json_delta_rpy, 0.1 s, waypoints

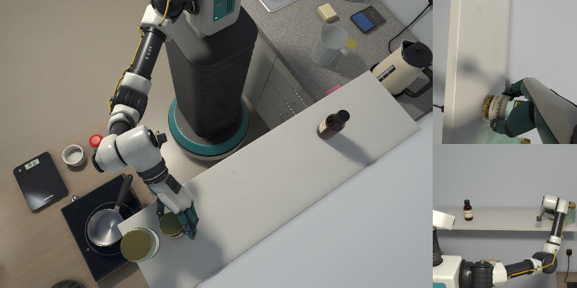R 584 -498 54, 45 -53 -72, 77 64 0, 52, tips 22 19 126, 22 86 129, 3 86 127, -13 107 122, -28 104 102. Camera 661 -453 817, -23 19 -95, 54 84 4

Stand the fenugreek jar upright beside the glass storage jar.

{"arm": {"position": {"x": -0.4, "y": -4.9, "z": -3.1}, "rotation": {"roll": -0.3, "pitch": -0.2, "yaw": 0.7}, "grip": 0.40, "thumb": {"thumb_x": -0.5, "thumb_y": 21.8, "thumb_z": -4.3}, "index": {"index_x": -0.9, "index_y": -12.6, "index_z": 0.0}, "middle": {"middle_x": 1.1, "middle_y": -9.5, "middle_z": -1.6}}}
